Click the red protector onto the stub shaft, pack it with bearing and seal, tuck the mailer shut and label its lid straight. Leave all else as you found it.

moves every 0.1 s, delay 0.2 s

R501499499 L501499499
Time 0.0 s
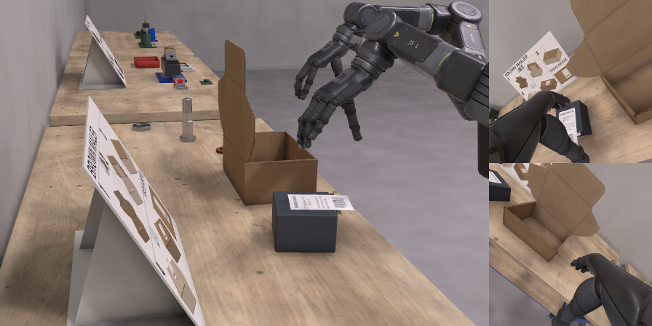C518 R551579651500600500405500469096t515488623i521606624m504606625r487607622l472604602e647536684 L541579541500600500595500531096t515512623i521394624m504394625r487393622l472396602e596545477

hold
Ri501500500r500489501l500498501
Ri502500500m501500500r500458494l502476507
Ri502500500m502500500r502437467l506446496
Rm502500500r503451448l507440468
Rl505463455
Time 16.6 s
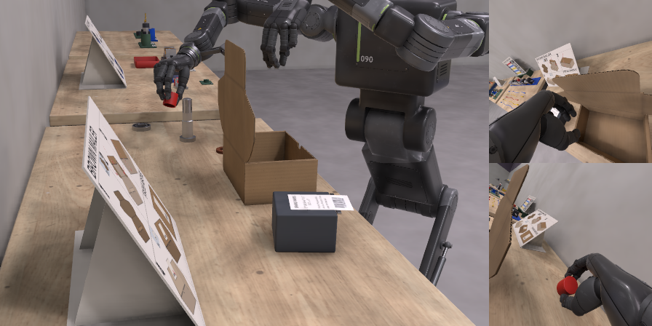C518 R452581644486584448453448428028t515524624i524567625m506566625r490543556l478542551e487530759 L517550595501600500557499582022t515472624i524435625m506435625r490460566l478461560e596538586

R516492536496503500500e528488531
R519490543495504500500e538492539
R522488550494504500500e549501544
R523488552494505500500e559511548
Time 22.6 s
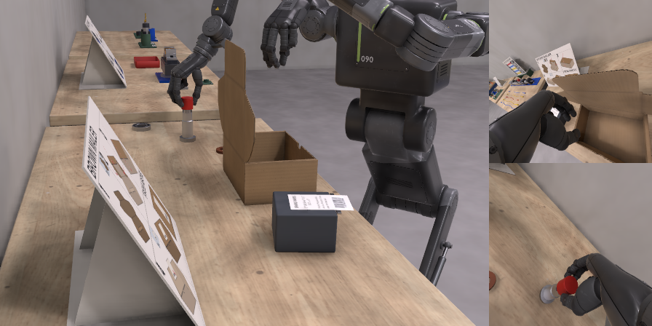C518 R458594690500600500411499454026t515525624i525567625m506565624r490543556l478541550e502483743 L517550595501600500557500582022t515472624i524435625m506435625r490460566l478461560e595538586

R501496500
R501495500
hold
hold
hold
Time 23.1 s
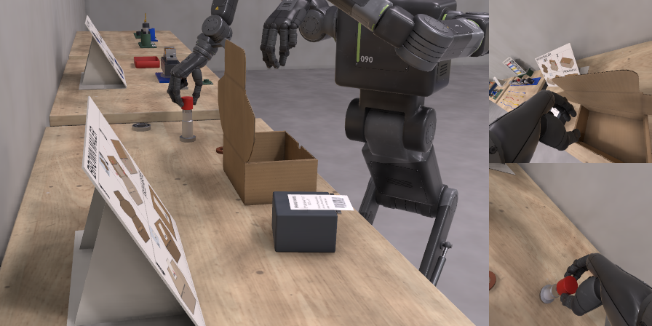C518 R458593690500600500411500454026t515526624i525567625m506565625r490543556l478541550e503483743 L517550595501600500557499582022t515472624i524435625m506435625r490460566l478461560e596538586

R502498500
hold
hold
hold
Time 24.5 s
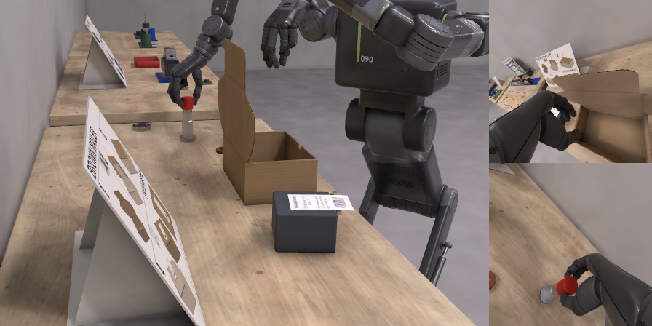C518 R458594690500600500411500454029t515523624i525568626m506566625r490543556l478541550e503483743 L517550595501600500557499582022t515472624i524435625m506435625r490460566l478461560e596538586

Rt500499500i500503500m500503500
Rt500493500i500507500m500508500r500498503l501498502
Rt500495500i499505500m500506500r500499503l501498505
Rr500498506l500499504
Rm501501500r500499504l500499506
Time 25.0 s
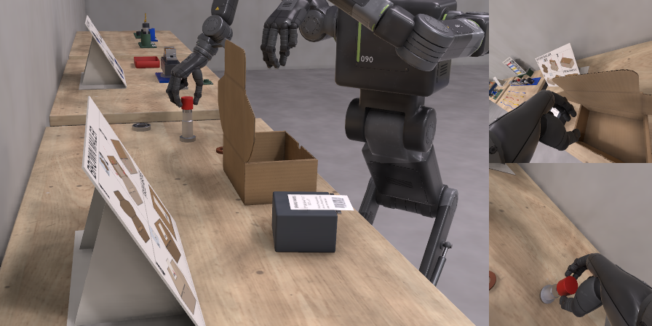C518 R458594690500600500411500454040t515519624i525574625m506573625r490542557l478540552e503483743 L517550595501600500557499582022t515472624i524435625m506435625r490460566l478461560e596538586

R501498500498501499500t501496500i499504500m501505500
R501498500494502497500i500505500m500506500r500500502l501500504
R500498501489503494500i500504500r500500502
R500500503486504493500m500502500r500500502
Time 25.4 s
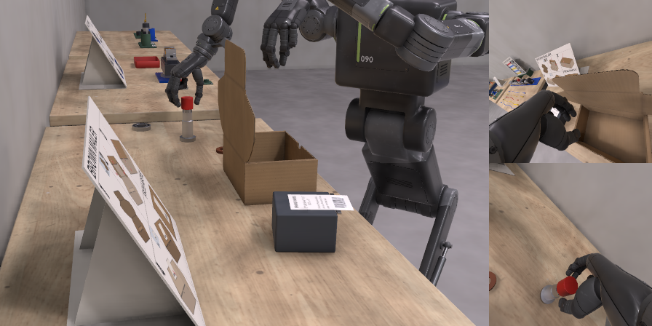C518 R458593690501600498411500455047t515516624i524577625m506577625r490541562l478539558e503483743 L517550595501600500557499582022t515472624i524435625m506435625r490460566l478461560e596538586

R500502504484505492500t500499500r500500502
R501504503483506492500
R501505503482506492500r500499501
R501507503482505493500
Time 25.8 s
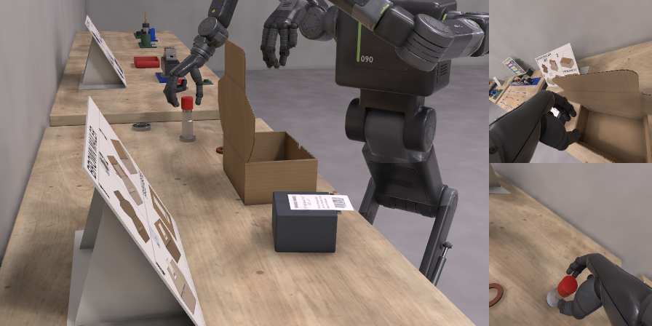C518 R458594690510597478408500460052t515514624i524580625m506580625r490541565l479539560e504489755 L517550595501600500557499582022t515472624i524435625m506435625r490460566l478461560e596538586

R500508503483505494500
R501509502483505494500
R500510502482505494500
R501511502482505494500
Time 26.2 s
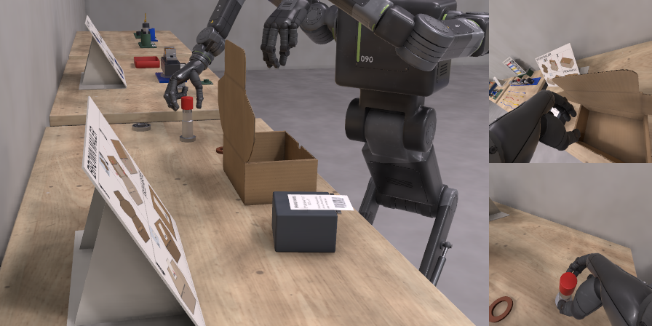C518 R458597691515587454405499467052t515513624i524580625m506580625r490540566l479539560e506504770 L517550595501600500557499582022t515472624i524435625m506435625r490460566l478461560e596538586

R500511503482505494500
R501512502483505494500
R501513502482505495500t500505500i500495500m500495500
R501514501482503495500t500509499m500496499l500500499
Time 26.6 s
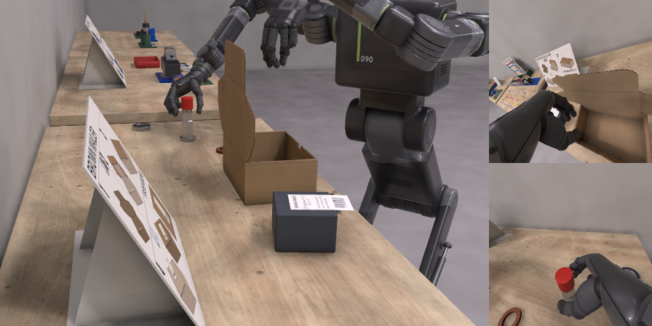C518 R458601691518571432403500474052t515513624i524580625m506580625r490540566l479539560e511523782 L517550595501600500557499582022t515472624i524435625m506435625r490460566l478461560e596538586

R501514501481502495500t500502500i500498500m500499500l500499500
R500514501482501495500t500503500i500497500m500498500l501500500
R500514501483501496500t501512498i499492499m500493499r500501498l500500498
R501511500487500497500t500502500i500498500m500499500r500500501l500501500e507530499
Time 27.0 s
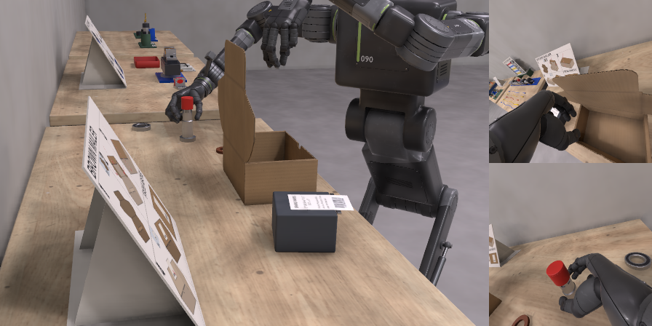C518 R458606691519550415402500478043t515519624i524576626m506577625r490540566l479539559e517543787 L517550595501600500557500582022t515472624i524435625m506435625r490460566l478461560e596538586

R501506500492500498500t499496500i500503500m500501500r500500501l500500501e505519499
Rm500503501e501507499
hold
hold
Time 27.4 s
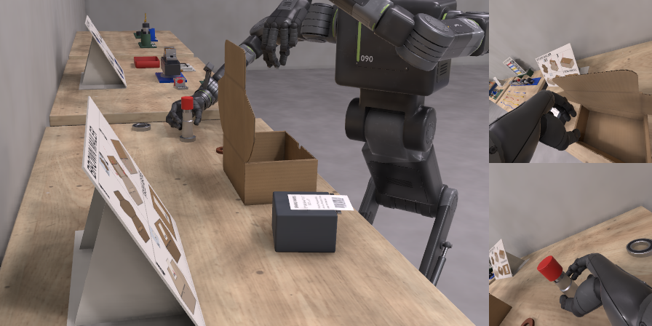C518 R458610691521534408402500478039t515521624i524574625m506575625r490540566l479539560e520555787 L517550595501600500557500582022t515472624i524435625m506435625r490460566l478461560e596538586

Rt500505500i500495500m500495500
hold
Ri500495500m500495500
Rt500503500i500495500m500495500
Rt500503500i500495500m500495500
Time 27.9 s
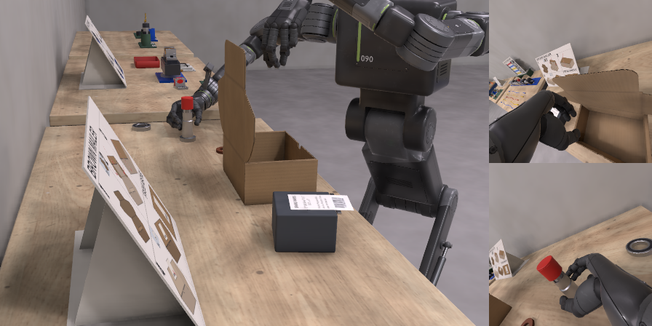C518 R458610691521534408402500478035t515522624i524572625m506572625r490540566l479539560e520555787 L517550595501600500557500582022t515472624i524435625m506435625r490460566l478461560e596538586

Rt500503500i500495500m500495500
Rt500503501i500500499m500500499
Rt500499500i500499499m500499499
Rt501512497i499493498m500493497r500500499l500500499
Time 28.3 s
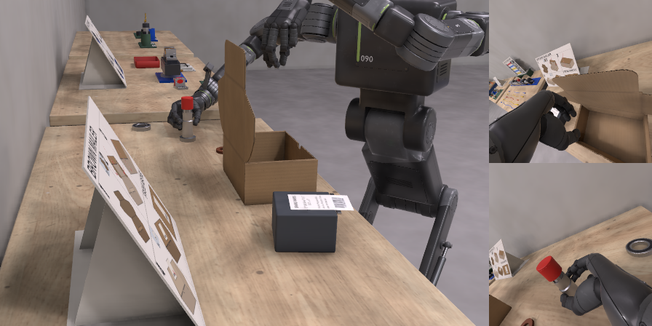C518 R458610691520534408402500478028t515525624i524567626m506568626r490540566l479539560e520555787 L517550595501600500557500582022t515472624i524435625m506435625r490460566l478461560e596538586

Rt502525491i498486496m499486495r500500497l500500497
Rt504533487i497481495m499482493l501500497
Rr500500497
Ri498482494r500500497l501501497
hold
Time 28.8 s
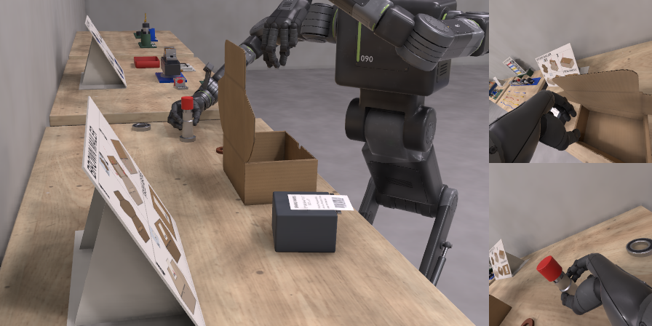C518 R458610691521534408402500478024t515528624i523566625m506567625r490540564l479539557e520555787 L517550595501600500557500582022t515472624i524435625m506435625r490460566l478461560e596538586

Rr500500497l500500498
Rr500500497l500500498
hold
Rr500501498l500501498
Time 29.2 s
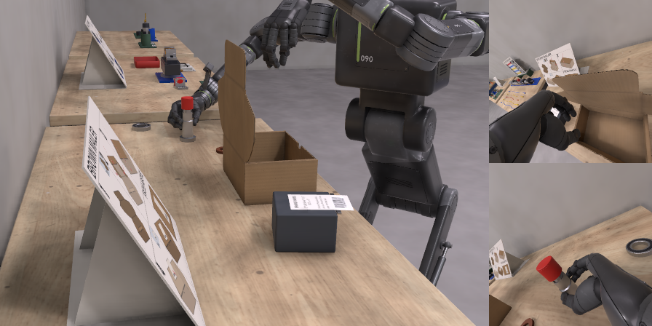C518 R458610691520534408402500478024t515528624i524566625m506566625r490540560l479540554e520555787 L517550595501600500557500582022t515472624i524435625m506435625r490460566l478461560e596538586

Re495493499
Re490489497
Rt503531487r499501499l500501499e487484496
Re486483495
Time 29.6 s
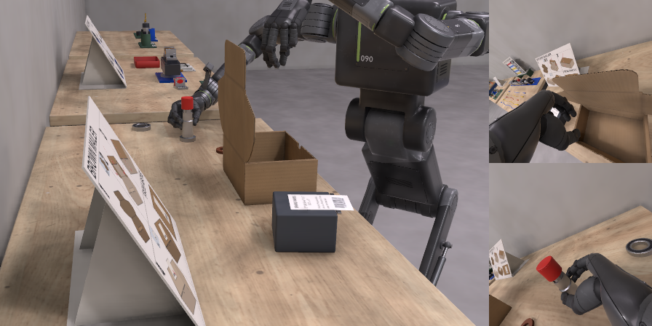C518 R458610691520534408402500478024t515528624i524566625m506566625r490541558l479541552e519554787 L517550595501600500557500582022t515472624i524435625m506435625r490460566l478461560e596538586

Re485482494
Rr500501499e485484493
Re484483491 Le499500501
Re487487492
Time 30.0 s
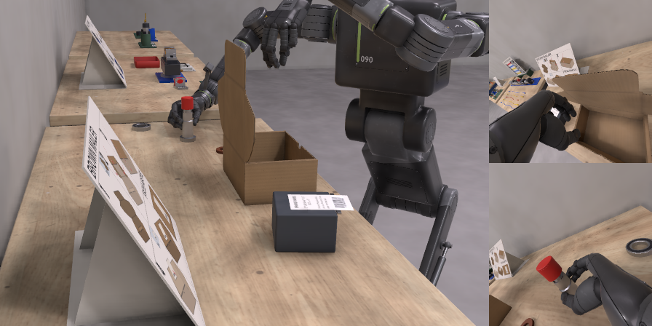C518 R458610691520535408402500478023t515528624i524566625m506566625r490541557l478542551e514548785 L517550595501600500557500582022t515472624i524435625m506435625r490460566l478461560e596538586

hold
hold
hold
hold
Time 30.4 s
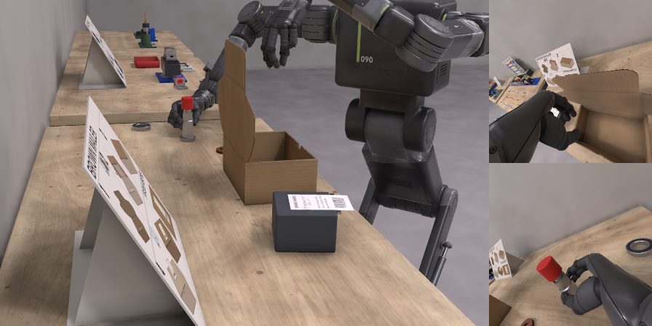C518 R458610691520535408402500478023t515528624i524566625m506566625r490542556l478542551e510543783 L517550595501600500557500582022t515472624i524435625m506435625r490460566l478461560e596538586

R500499499 L500500499
R498499499 L498500498 B498502500
R495499498 L495499498 B495504500
R492499497 L493498497 B493506500
R490499497 L490498497 B492508500
R488499497 L488500497 B490509500
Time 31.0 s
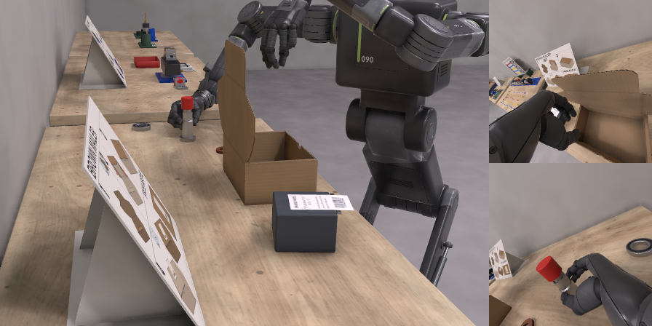C518 R458610691521534408402500478024t515527624i524565625m506566625r490542556l478542551e510543783 L517550595501600500557499582022t515472624i524435625m506435625r490460566l478461560e596538587

R487499496 L487500496 B490509500
R488499496 L488499496 B491509500
R489499497 L489499497 B491508500
R491499497 L491500497 B492507500
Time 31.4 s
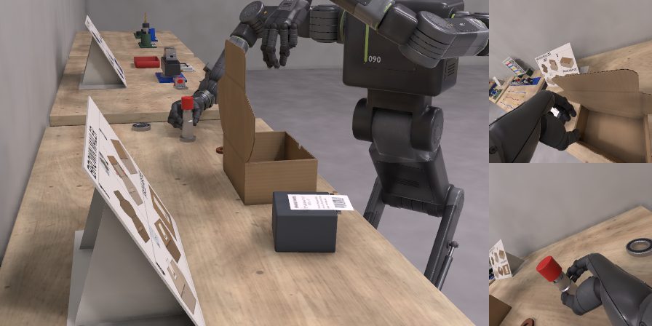C518 R458610691521534408402500478023t515527624i524565625m506566625r490542556l478542551e511543781 L517550595501600500557499582022t515472624i524435625m506435625r490460566l478461560e598536591

R494499498 L495499498 B495505500
L497499499
hold
hold
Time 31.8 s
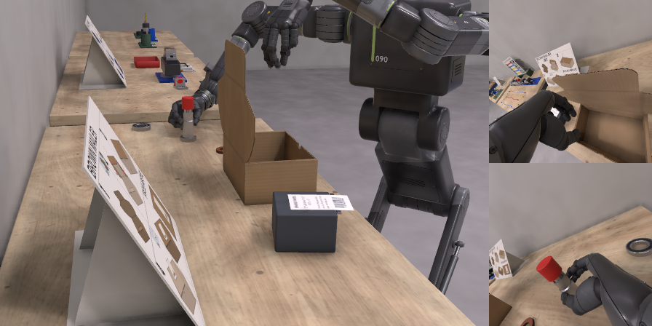C518 R458610691521534408402500478023t515527624i524565625m506566625r490542556l478542551e513543779 L518550596501600500557499582022t515472624i524435625m506435625r490460566l478461560e600535594

hold
hold
R501490499 L501491492501500501500e503492499
R501480497501501501500 L501482483502500503500e509481495
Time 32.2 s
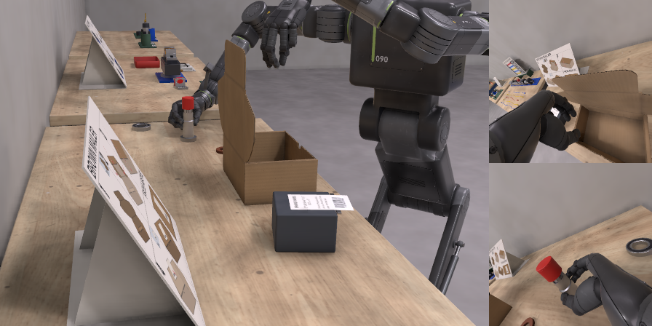C518 R458610691521534408402500478024t515527624i524565625m506566625r490542556l478542551e513542779 L517550596501600500557500582022t515472624i524435625m506435625r490460566l478461560e600535594

R501470490505501503500 L501470472503500505500e513468493
R503465483511500506500t508532487r500501499 L502462465504500507500
R505461480516500507500 L506457461505500508500e515469497
R505461478517501508500 L511458460506500509500e516474495
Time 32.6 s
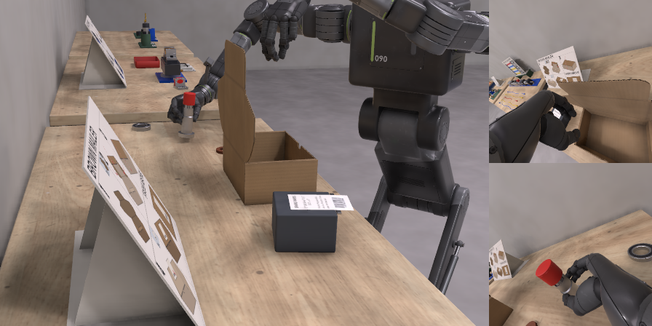C518 R458604690519538409402500479023t511527624i524564625m506566625r490542556l478542551e516541782 L516544590497600503557499582022t515472624i524435625m506435625r490460566l478461560e603528592

R505463477517501508500 L526467465506500510500
R504464476517501509500 L541478470507500510500
R505464475517500509500 L554491477506500510500
R505464475517500508500t508533487 L559499483506500510500
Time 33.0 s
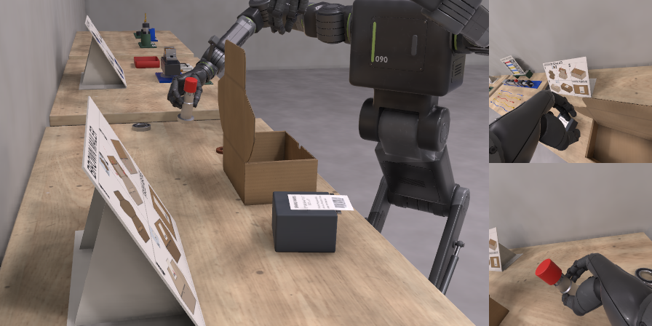C518 R459591682514560421402495479023t512527624i524564625m506566625r490543556l478542551e518533783 L520528575486598511557499582022t515472624i524435625m506435625r490460566l478461560e611519588

R505464476517501508500 L562503488506500509500e560526474
R505464476517501509500 L562504490506500509500
R505463476517500509500 L561506493507500509500
R505464476518500508500 L561510497507500509500
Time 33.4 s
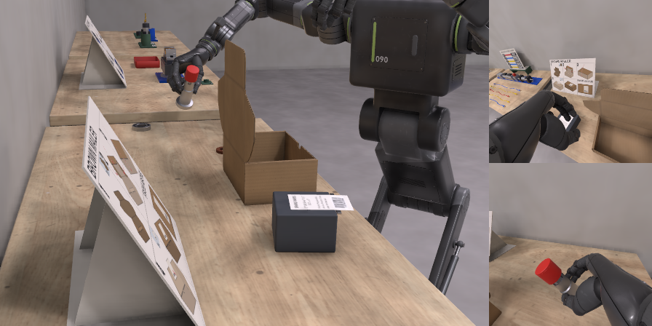C518 R460580672506579439403491478024t513527624i524564625m506566625r490543556l478542551e512527778 L541526566472594519557500582022t515472624i524435625m506435625r490460566l478461560e633528575

R505464476518501508500 L560514501507500509500
R507465475517501508500 L559517505507501510500
R514467473517501508500 L556518507507501510500e560534510
R523471472517501508500 L552517509507501509500
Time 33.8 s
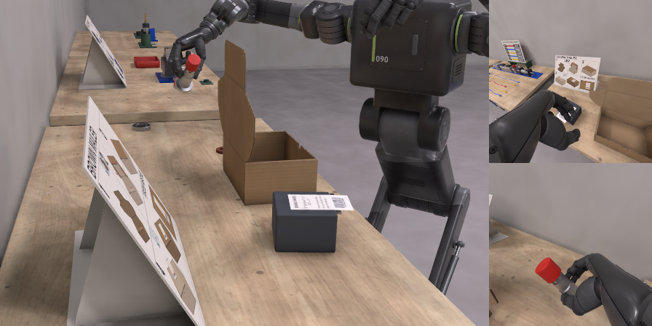C518 R461568664496592461404486476024t515526624i524564625m506565625r490543556l478542551e501534767 L565530565460588527557501582022t515472624i524435625m506435625r490460566l478461560e658540571

R536479472515500506500 L540514508506500506500
R546488473512500504500 L527509505504500504500
R548496477509500503500e489504441 L514504503
R546500480506501502500e493490453 L506501502501501501500
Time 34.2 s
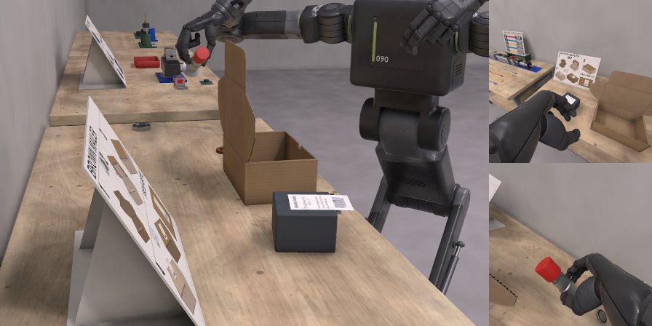C518 R469558653488598484405484473024t516526624i524564625m506565625r490543556l478542551e487545741 L585536567450580534557500582022t515472624i524435625m506435625r490460566l478461560e681552576

R544501482505501501500e495470465
R544501483505500500500e499455467
R546502483506500500500e503449464 Le500500500
R550503482506500500500e509450456
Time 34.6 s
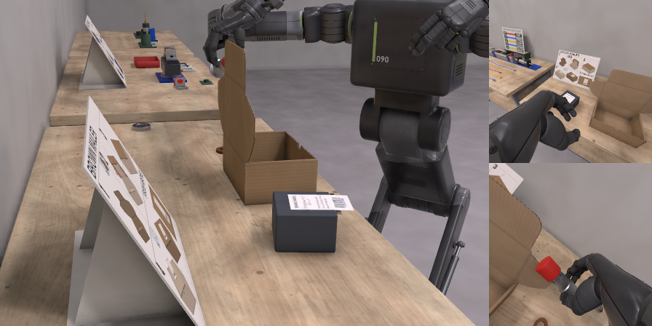C518 R487559645485599494405484472024t516526624i524564625m506564625r490543556l478542551e484542720 L588537568449578536557500582022t515472624i524435625m506435625r490460566l478461560e686553577

R551503478506500500500e516452448
R547507471508501501500e524456440
R539513464510501502500e531461437
R521520458510502503500e534470443
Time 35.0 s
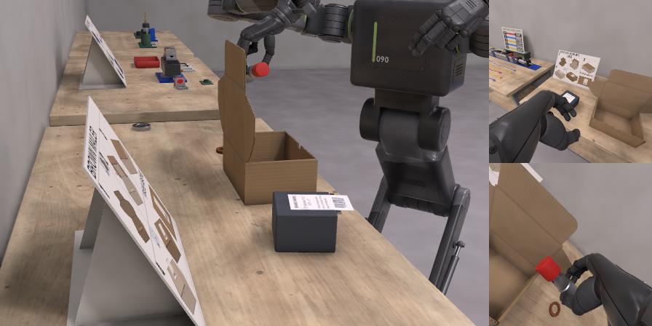C518 R506562637485599503405487470024t517526624i524564625m506564624r490543556l478542551e486523703 L588537568449578536557500582022t515472624i524435625m506435625r490460566l478461560e686553577

R503524453510502504500e536475450
R491526452509502505500t502534487i497483494m499487495e538481453
R486526453509502505500e536495455
R486524456508501504500e529512459
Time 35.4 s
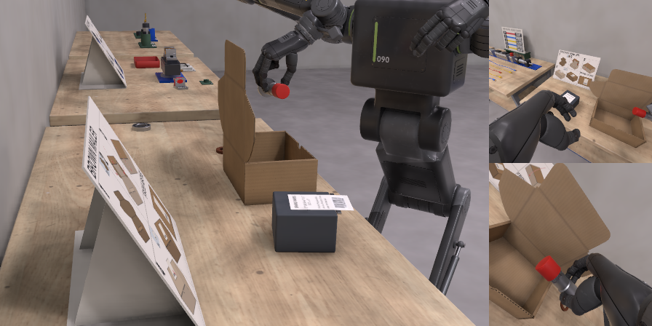C518 R516571620481597518405487471023t517526624i524564625m506564624r490543556l478542551e499510678 L588538567449578536557500582022t515472624i524435625m506435625r490460566l478461560e686553577

R487523460507501504500e523524464
R490516470505501503500e517523473 L500498502
R493510482503500502500
R496503492501500501500t501533487
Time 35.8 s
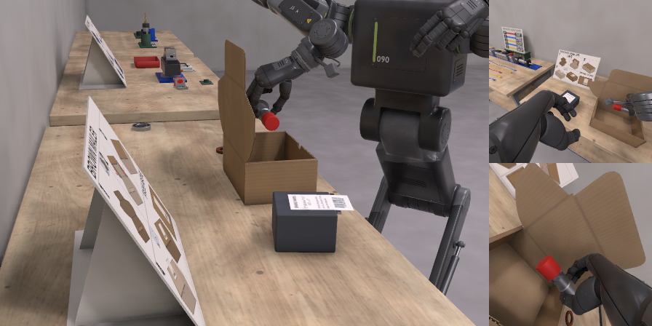C518 R510582602476592531405485472024t517526624i523565625m506564625r490543556l478542551e512512661 L588538567449578536557500582022t515472624i524435625m506435625r490460566l478461560e686553577

hold
hold
hold
hold
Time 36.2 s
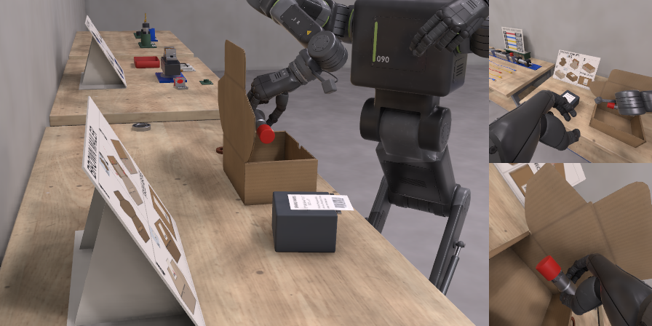C518 R508585597475590535405484472024t517526624i523565625m506564625r490543556l478542551e515517656 L588537568449578536557500582022t515472624i524435625m506435625r490460566l478461560e686553577

hold
Rt500533487
R499496502 L499499503
R499496503
R499496503 L498498503
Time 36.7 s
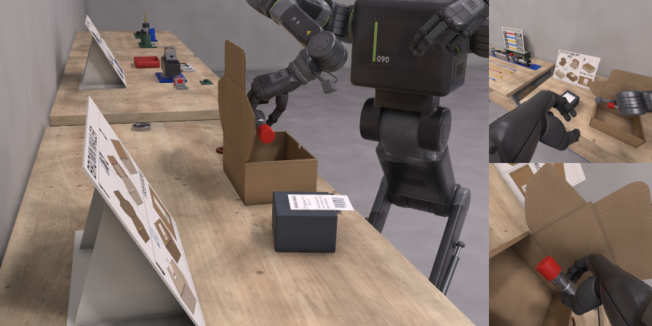C518 R508585597475590534405484472024t516526624i523565625m506565625r490543556l478542551e515517656 L588538567449578536557500582022t515472624i524435625m506435625r490460566l478461560e686553577

hold
hold
hold
R500508501
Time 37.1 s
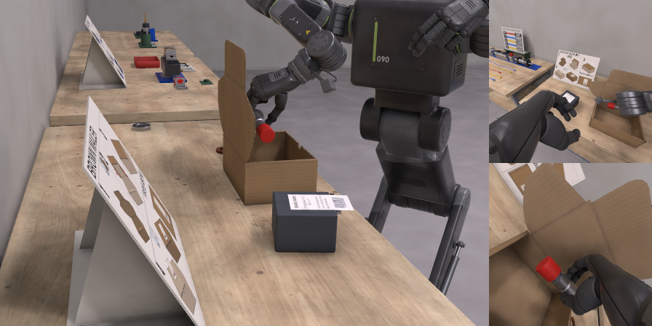C518 R507585598475590534405484472024t515527624i523565625m506565625r490543556l478542551e514517657 L588537568449578536557500582022t515472624i524435625m506435625r490460566l478461560e685553577

R500521501
R500535502 L500499502
R500540501e502525492
R500542501e505525490 L500499502
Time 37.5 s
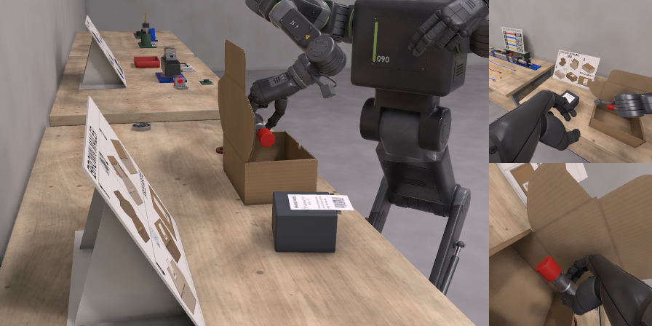C518 R507590598475590534405484472024t515527624i523565625m506565625r490543556l478542551e514520656 L588537568449578536557500582022t515472624i524435625m506435625r490460566l478461560e685553577

R501538501
R501528501e502525494
R500519502t500532487e498524498
R500512502
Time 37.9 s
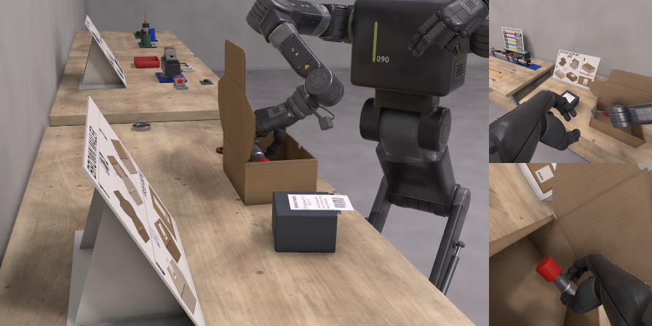C518 R507607598475590535405484472024t515527624i523565625m506565625r490543556l478542551e515530653 L588538568449578536557500582022t515472624i524435625m506435625r490460566l478461560e685553577

R499511502500500500500t500525492i499487496m500489496
R500506501t501509498i500496499m500496499
Rt501499500i500501500m500500499
Rt501499500i499502500m500501500
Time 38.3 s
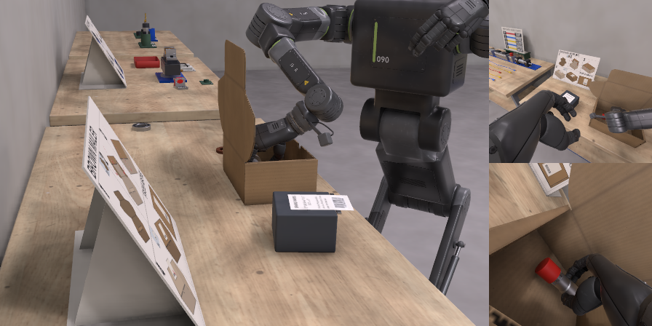C518 R507615598475590535405484472024t514526624i523564625m506565625r490543556l478542551e515537652 L588537568449578536557500582022t515472624i524435625m506435625r490460566l478461560e685553577

Rt501499500i499502500m500501500
Rt501498500i500502500m500502500
Rt501495500i500505500m500505500r500499501l500499501
Rt500493500i500508500m500509500r500499502l500499504
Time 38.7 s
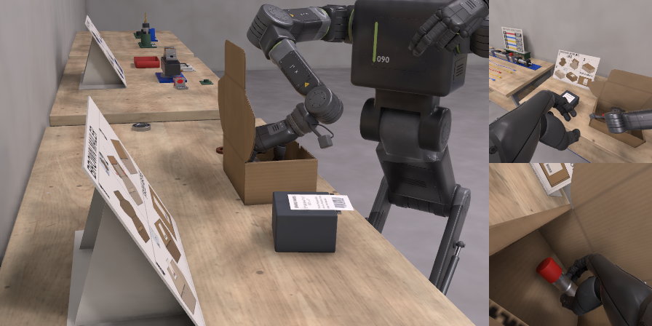C518 R507615598475590535405484472029t515524624i523567625m506568626r490543556l478542551e515538652 L588538568449578536557500582022t515472624i524435625m506435625r490460566l478461560e685553577

Ri500507500m500507500r500498506l500499503
Rt500498500r500499504l501499505
Rl501499504
Rr500500502l501499504
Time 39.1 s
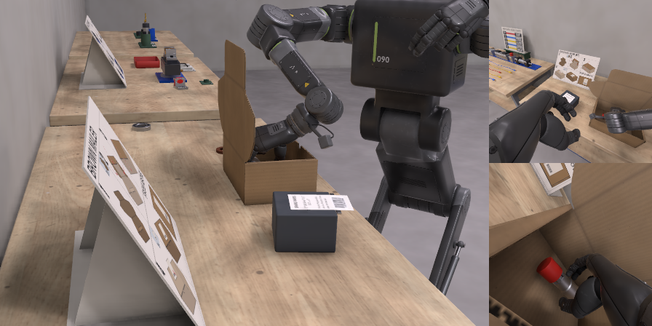C518 R507615598475590535405484472043t515517624i523575625m506576626r490541560l478540554e515538652 L588538568449578536557500582022t515472624i524435625m506435625r490460566l478461560e685553577

hold
Rr500500502
Rr500500502l500500501
Rr500500502
Rr500500502
hold
R500494501r500500501
